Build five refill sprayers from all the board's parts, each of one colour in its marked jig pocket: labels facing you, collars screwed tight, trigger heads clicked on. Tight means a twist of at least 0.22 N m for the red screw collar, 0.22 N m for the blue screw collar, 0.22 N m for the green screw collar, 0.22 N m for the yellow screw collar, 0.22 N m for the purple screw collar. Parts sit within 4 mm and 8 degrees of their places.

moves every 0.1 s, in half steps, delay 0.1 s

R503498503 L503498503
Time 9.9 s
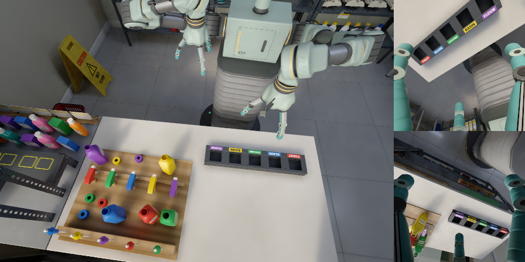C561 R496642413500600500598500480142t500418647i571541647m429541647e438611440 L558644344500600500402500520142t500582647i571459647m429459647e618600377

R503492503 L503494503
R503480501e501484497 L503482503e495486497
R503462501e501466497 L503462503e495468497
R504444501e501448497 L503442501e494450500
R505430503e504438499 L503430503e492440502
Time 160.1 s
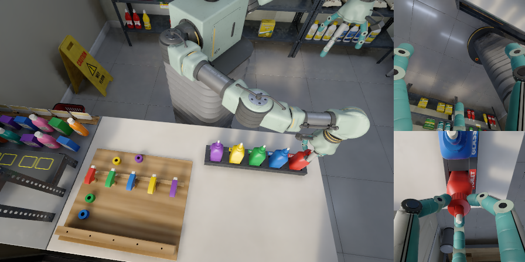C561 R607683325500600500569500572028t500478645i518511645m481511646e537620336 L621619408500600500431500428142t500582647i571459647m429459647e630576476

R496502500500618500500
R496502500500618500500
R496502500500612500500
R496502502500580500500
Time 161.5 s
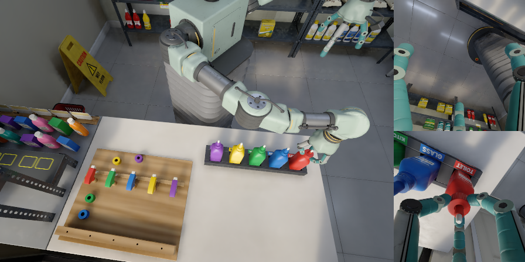C561 R607683325500600500598500479029t500477645i519511646m480511646e537622336 L622620408500600500431500428142t500582647i571459647m429459647e630576476

R496502500500466500500t500497500i502501500m498501500
R496500500500430500500i502501500m498501500
R496500502500392500500m499501500
R496496502500366498500t500499500
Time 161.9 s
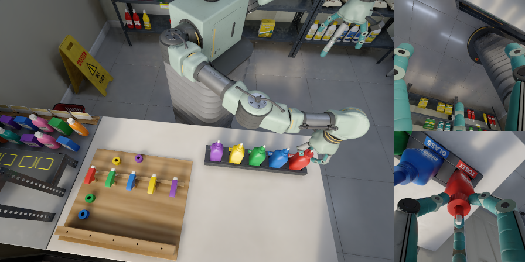C561 R607684325499600500600501502035t500474646i521513646m478512646e537622336 L622620408500600500431500428142t500582647i571459647m429459647e630576476

R494496502500356498500
R494494500500354498500i502501500m498501500
R496494502500354500500t500499500i503501500
R496496502500354500500
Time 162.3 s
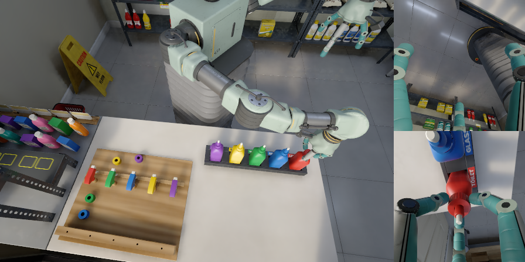C561 R607684325500600500568500573037t500473646i522513646m477513646e537620335 L622620408500600500431500428142t500582647i571459647m429459647e630576476

R496496502500354500500t500498501m499501501
R496496500500354500500
R496496500500352500500i501501501
R496496502500352500500
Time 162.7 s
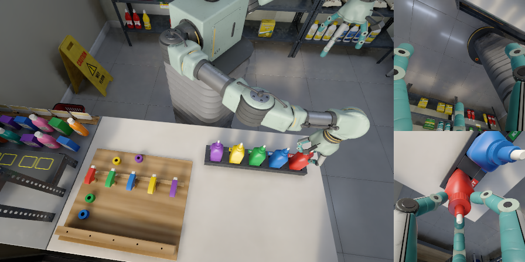C561 R607683325500600500493500600041t500471647i524514646m475514647e537618336 L622620408500600500431500428142t500582647i571459647m429459647e630576476

R496496502500352500500
R496496502500354500500
R496496502500354498500
R496496502500354498500
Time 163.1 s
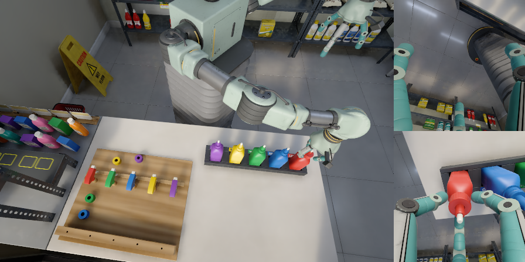C561 R607683325500600500422500562042t500471647i525515647m475514647e537616336 L622620408500600500431500428142t500582647i571459647m429459647e630576476

R494498500500354500500
R494498500500352500500
R496496500500352500500
R496496502500352500500
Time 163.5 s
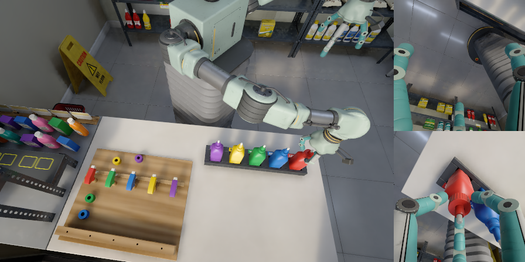C561 R607683325500600500401500485042t500471647i525515647m475514647e537614336 L622620408500600500431500428142t500582647i571459647m429459647e630576476

R496496502500354500500
R496496502500354500500
R496496502500354500500
R496496502500352500500
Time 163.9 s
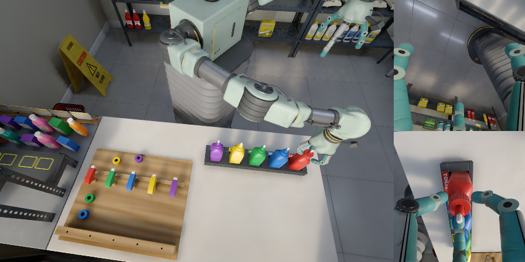C561 R607683325500600500444500417042t500471647i525515647m475514647e538613337 L622620408500600500431500428142t500582647i571459647m429459647e630576476

R494496502502352500500
R494496502502352500500
R494496500502362500500
R496496502500400498500
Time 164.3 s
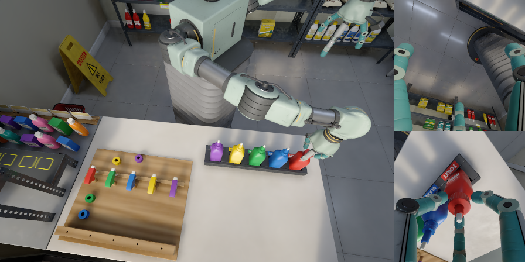C561 R607683325500600500523500403042t500471647i525515647m475514647e538612337 L622620408500600500431500428142t500582647i571459647m429459647e630576476

R496496502500444498500
R496498502
R496498502500494500500
hold
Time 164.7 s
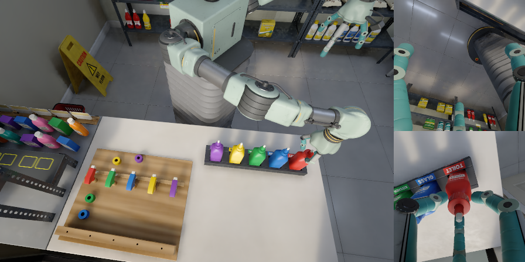C561 R607683325500600500555500416042t500471647i525515647m475514647e538611337 L622620408500600500431500428142t500582647i571459647m429459647e630576476

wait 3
R494498500
hold
R492496500
hold
hold
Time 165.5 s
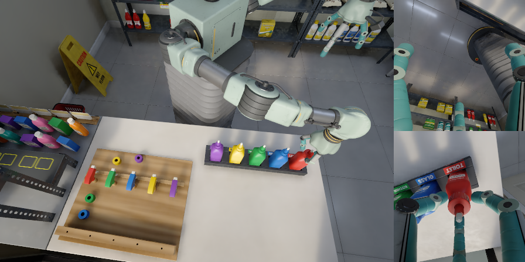C561 R607683325500600500555500416042t500471647i525515647m475514647e538611337 L622620408500600500431500428142t500582647i571459647m429459647e630576476

hold
R496498502
hold
R496498502500502500500t500505500i495497500m505497500
R496498502500504500500
R496498502500506500500t500505500i495497500m505497500
R496498502500508500500t500501500i498499499m502499499
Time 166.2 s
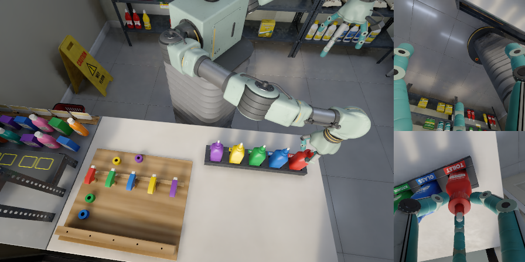C561 R607683325500600500554500416035t500475647i522513647m478513647e538611337 L622620408500600500431500428142t500582647i571459647m429459647e630576476

R496498502500510500500t500508497i489493495m511493495
R494500502500510500500t500516492i479488488m521488488
R494500500500526500500t500522489i473485483m526485483
R494500500500558500500t500521490i474486485m525485485
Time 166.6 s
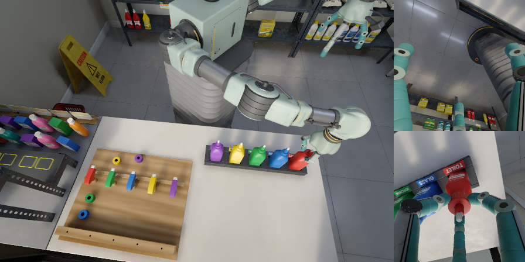C561 R607683325500600500549500413030t500477646i520512646m481511646e538612337 L622620408500600500431500428142t500582647i571459647m429459647e630576476

R496500500500588500500i475486485m524485485
R496500502500606500500
R496500502498612500500i474487485
R496502502498614500500
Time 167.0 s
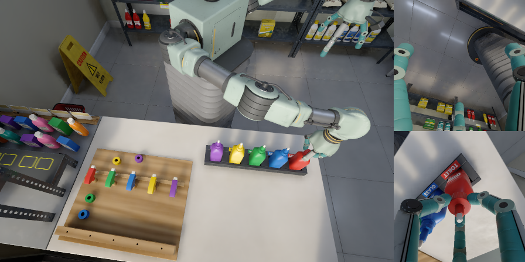C561 R607683325500600501512501401029t500477646i520511646m482512646e538612337 L622620408500600500431500428142t500582647i571459647m429459647e630576476

R496502502500614500500
R496502502500614500500
R496500500500614500500m523484486
R496502500500614500500
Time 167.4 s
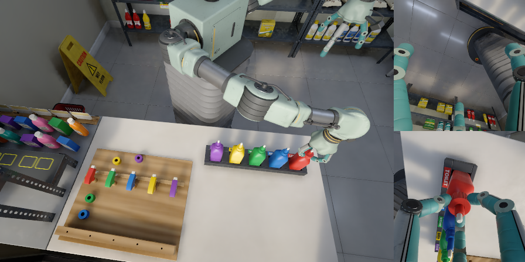C561 R607683325500600500451500413029t500477646i520511646m482512646e538613337 L622619408500600500431500428142t500582647i571459647m429459647e630576476

R494502500500614500500
R494502500500616500500
R494502502500616500500
R494500502500616500500
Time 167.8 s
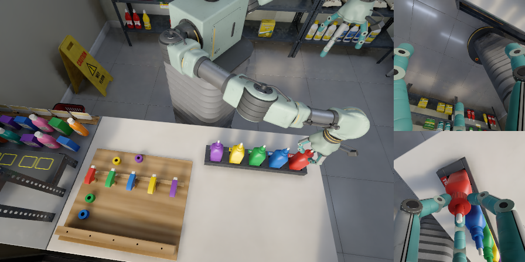C561 R607683325500600500409500460029t500477646i520511646m482512646e537613336 L622620408500600500431500428142t500582647i571459647m429459647e630576476

R494502500500614500500i474488485m522483485
R494502500500614502500
R496502500500614502500
R496500502500614500500
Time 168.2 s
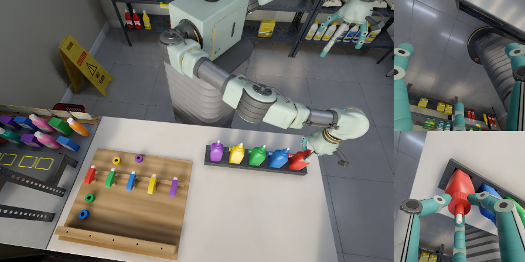C561 R607683325500600500403500523029t500477646i520511646m481511646e537614336 L622620408500600500431500428142t500582647i571459647m429459647e630576476

R496500502500614500500
R494502500500614500500
R494502500500614500500
R494502500500614500500
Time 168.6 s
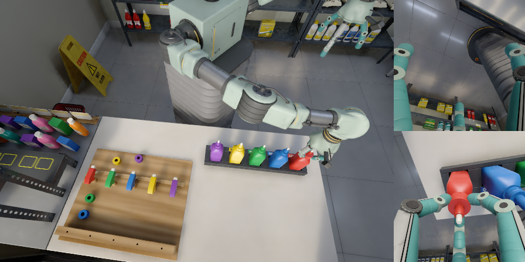C561 R607683325500600500435500576029t500477646i520511646m481511646e537614336 L622620408500600500431500428142t500582647i571459647m429459647e630576476

R494502500500614500500
R494502500502604500500
R494502500502592500500i471492485m519481486
R494500500502570500500i470495485m517478487
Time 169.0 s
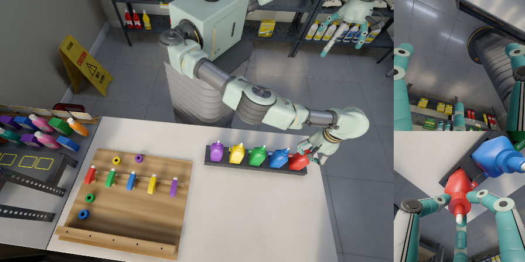C561 R607684325500600500492500600029t500478646i522507645m485514645e537615336 L622620408500600500431500428142t500582647i571459647m429459647e630576476

R492502500500550500500i468497485m514476487
R494498502500492500500i467499485m513474487
Rt501519490i467500485m512472487
hold
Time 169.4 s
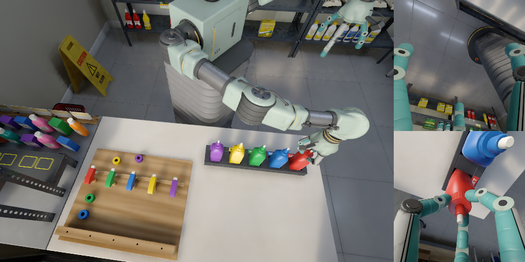C561 R607684325500600500520500598029t500478646i523505645m487516645e537616336 L622620408500600500431500428142t500582647i571459647m429459647e630576476

Rt501520490i467500485m513472486
R496498500
Rt501515493i475497489m514480489
R496496500t500505498i492499497m505493497
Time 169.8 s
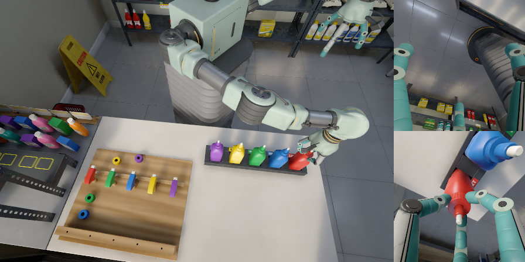C561 R607684325500600500509500600028t500478646i521507645m484514645e537616336 L622619408500600500431500428142t500582647i571459647m429459647e630576476

Rt500499500i501500500m500501500
Rt500498500i502501500m498501500
Rt500497500i502502500m497500500
Rt500497500i501502500m497500500
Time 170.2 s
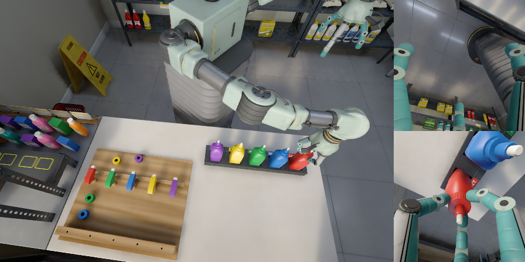C561 R607683325500600500510500599033t500475646i524507646m483517646e537616336 L622620408500600500431500428142t500582647i571459647m429459647e630576476

Ri501502500
Rt500500499
Rt500499500i501503500m496499500
Ri500504501m496499501
Rt500498501i500504501m496498501
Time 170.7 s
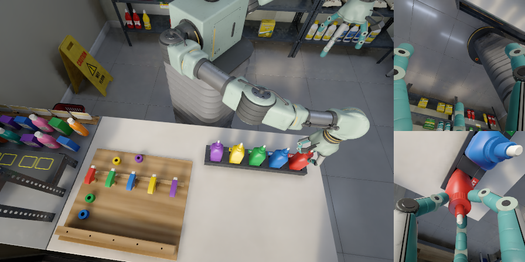C561 R607683325500600500510500599037t500473645i525509646m480516646e537615336 L622620408500600500431500428142t500582647i571459647m429459647e630576476

Rt500503501i495501501m502496501
hold
R496498502t500504500i495498500m504497500
Rt500501500i498499499m502498499
